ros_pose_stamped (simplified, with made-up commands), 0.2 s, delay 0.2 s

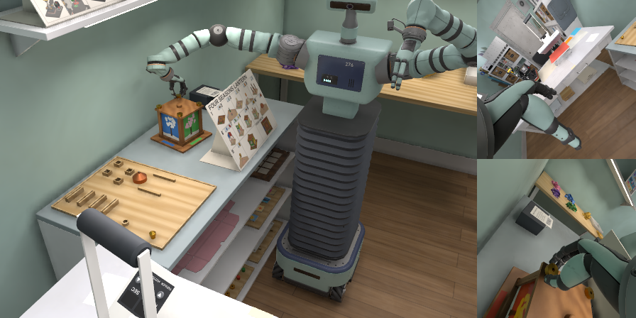R 254 -675 173, 0 0 -100, -90 43 0, 18, tips 12 24 104, 20 54 105, 5 54 105. L 470 259 512, 0 0 -100, -100 0 0, 81, tips 13 10 103, 18 -89 104, 3 -90 105. Base. Camera 1768 380 1036, -75 -37 -55, -45 90 0
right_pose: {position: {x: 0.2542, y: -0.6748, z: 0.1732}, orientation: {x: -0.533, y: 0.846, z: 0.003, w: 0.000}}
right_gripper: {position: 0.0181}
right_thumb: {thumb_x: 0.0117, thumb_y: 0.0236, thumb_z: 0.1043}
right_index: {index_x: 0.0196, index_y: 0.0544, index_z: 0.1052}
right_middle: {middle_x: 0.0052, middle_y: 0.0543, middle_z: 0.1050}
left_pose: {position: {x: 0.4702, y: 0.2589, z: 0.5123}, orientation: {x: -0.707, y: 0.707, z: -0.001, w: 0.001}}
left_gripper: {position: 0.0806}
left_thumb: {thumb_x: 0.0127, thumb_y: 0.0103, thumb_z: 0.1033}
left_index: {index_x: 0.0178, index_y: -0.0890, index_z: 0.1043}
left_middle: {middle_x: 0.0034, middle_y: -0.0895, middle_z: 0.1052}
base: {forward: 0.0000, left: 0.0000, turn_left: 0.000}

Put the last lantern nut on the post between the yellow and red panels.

right_pose: {position: {x: 0.2538, y: -0.6750, z: 0.1724}, orientation: {x: -0.532, y: 0.847, z: 0.003, w: 0.000}}
right_gripper: {position: 0.0247}
right_thumb: {thumb_x: 0.0116, thumb_y: 0.0206, thumb_z: 0.1044}
right_index: {index_x: 0.0193, index_y: 0.0581, index_z: 0.1052}
right_middle: {middle_x: 0.0052, middle_y: 0.0580, middle_z: 0.1050}
left_pose: {position: {x: 0.4698, y: 0.2595, z: 0.5124}, orientation: {x: -0.707, y: 0.707, z: -0.001, w: 0.000}}
base: {forward: 0.0001, left: 0.0000, turn_left: 0.000}
